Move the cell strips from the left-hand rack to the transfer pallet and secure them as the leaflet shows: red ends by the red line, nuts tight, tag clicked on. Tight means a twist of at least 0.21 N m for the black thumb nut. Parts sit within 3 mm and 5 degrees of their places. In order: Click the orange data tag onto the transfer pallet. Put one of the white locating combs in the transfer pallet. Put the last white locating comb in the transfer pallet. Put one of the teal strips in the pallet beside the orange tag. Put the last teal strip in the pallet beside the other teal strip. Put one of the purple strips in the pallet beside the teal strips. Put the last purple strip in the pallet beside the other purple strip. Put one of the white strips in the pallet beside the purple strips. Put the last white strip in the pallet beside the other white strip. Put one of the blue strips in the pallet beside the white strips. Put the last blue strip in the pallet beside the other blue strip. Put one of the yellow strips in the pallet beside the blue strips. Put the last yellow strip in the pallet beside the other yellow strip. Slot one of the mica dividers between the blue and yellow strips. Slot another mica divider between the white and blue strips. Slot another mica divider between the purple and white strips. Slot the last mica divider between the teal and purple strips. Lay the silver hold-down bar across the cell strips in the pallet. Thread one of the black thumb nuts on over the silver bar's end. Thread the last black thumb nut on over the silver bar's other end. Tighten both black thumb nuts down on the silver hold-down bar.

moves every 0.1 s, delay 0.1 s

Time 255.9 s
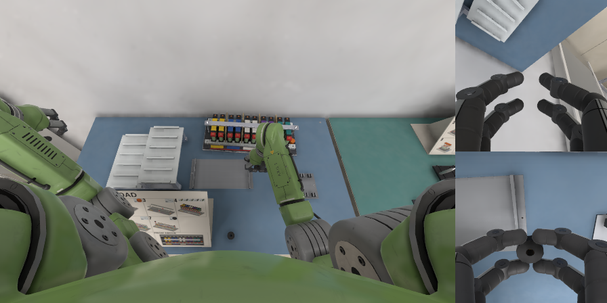C562 R535680331499600500600501497005t519489630i518509631m482509630r482490631e548616253 L371609329468587538423500436017t518516646i518483647m482483646r482516646e427613271 E500562

R544484544500497499500t500501500
R544486544501497499500
R544489545501497499500
R544492545501497499500i500498499r500502499
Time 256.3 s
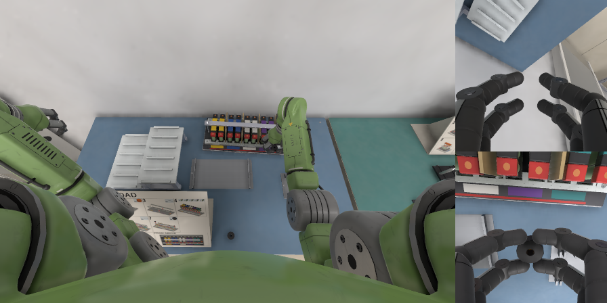C562 R554674351499600499600501502005t519489631i518509631m482509631r482490631e550612272 L371609329468587538423500436017t518516646i518483647m482483646r482516646e427613271 E500562

R545494545501496500500m500499500
R545496544501496500500
R542498542501497499500
R537499538502497499500t499500500
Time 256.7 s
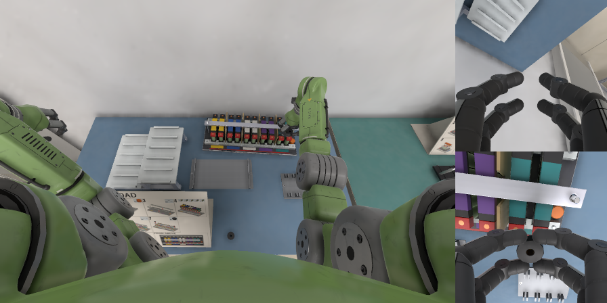C562 R573672370499600498600501508005t519489631i518509631m482509631r482490631e558606292 L371609329468587538423500436017t518516646i518483647m482483646r482516646e426613271 E500562

R527503528i500498499r500502499
R516507516
R507506506501499499500i500499499r500501499
hold
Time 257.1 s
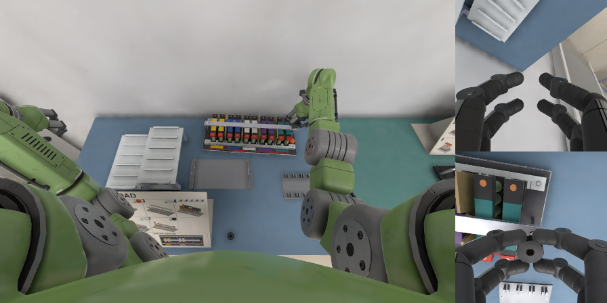C562 R583674380500600499599501510005t518488631i518509631m482509631r482490631e564601306 L371608328468587538423500436017t518516646i518483647m482483646r482516646e426613270 E500562

R500499499501500500500
hold
R500500499
R500502499
